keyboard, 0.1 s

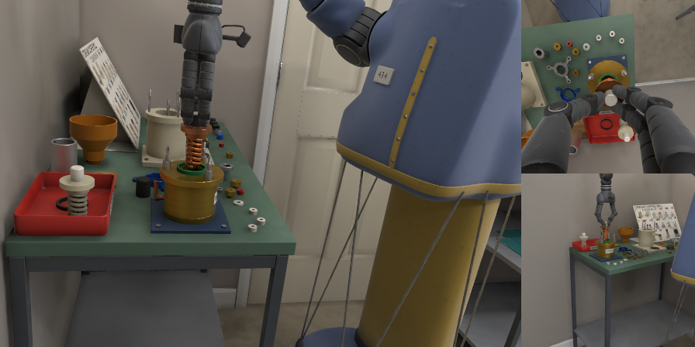R -97 185 831, 1 100 1, 6 1 -100, 8, tips 0 -15 176, 15 16 178, -15 14 178. Camera 400, 4 33 94, 99 -13 0

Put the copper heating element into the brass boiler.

> x8
